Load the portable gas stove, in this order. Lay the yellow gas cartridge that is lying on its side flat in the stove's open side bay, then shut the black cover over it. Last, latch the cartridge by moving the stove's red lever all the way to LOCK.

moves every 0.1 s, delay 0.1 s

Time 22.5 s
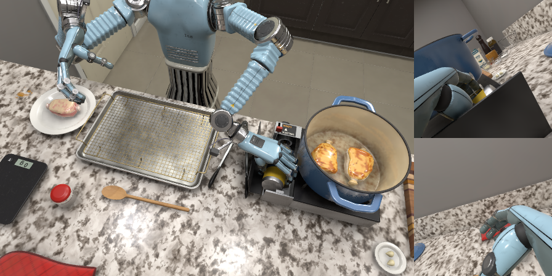C558 R424643386577555467460501408108t516523626i525655627m507655627r489656622l472656603e373681465 L556700341521595479414528542071t516452628i524364628m507365628r489367623l472368606e552634422

Lt500502500r500498500
hold
L500498501m500500499
L500496501
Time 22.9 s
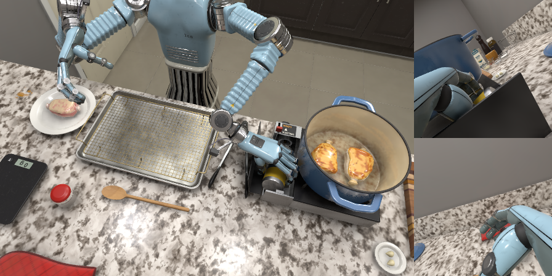C558 R424643386577555467460501408108t516523626i525655627m507655627r489656622l472656603e373681465 L556699341521595479414528542075t515454628i525362628m507363628r489364623l472365606e552634422

L500495501
L499492501
L499488501t500502500i500502500m500501500l500496500
L499486501t500503500
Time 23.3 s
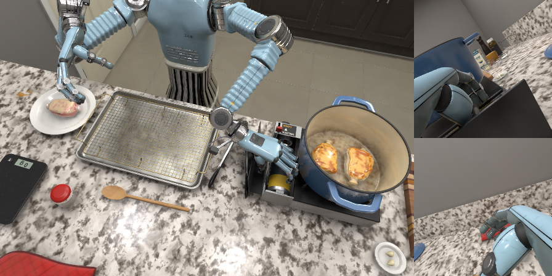C558 R424643386577555467460501408108t516523626i525655627m507655627r489656622l472656603e373681465 L555697341521595479414528542075t515454628i525362628m507364627r489364623l472365606e552633423

L499487501r500500499
L499491500
L499496500t501500500
hold
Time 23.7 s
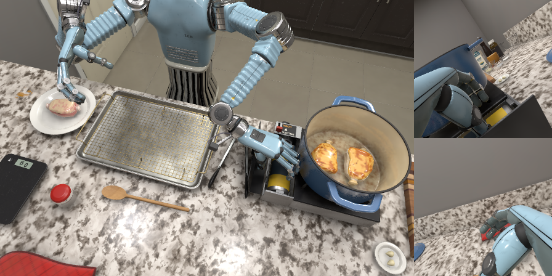C558 R424643386577555467460501408108t516523626i525655627m507655627r489656622l472656603e373681465 L555692341521595479414528542076t516457628i524364628m507364627r489364622l472361606e553631424

hold
L497490501
L494479502
L488468505e496484506
L482463509499499499500e492481506
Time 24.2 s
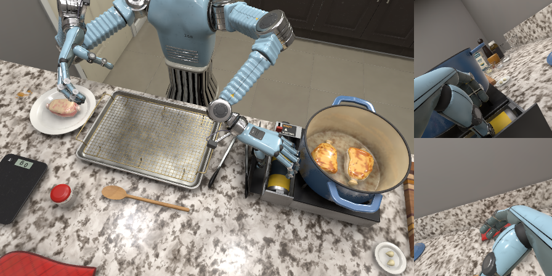C558 R424643386577555467460501408108t516523626i525655627m507655627r489656622l472656603e373681465 L553688341521595479414528542076t516457628i524364628m507364627r489364622l472361606e553630425

L472470516499498497500e486484502
L464482523499498496500e480488498
L461494529499497495500
L461504534499495494500
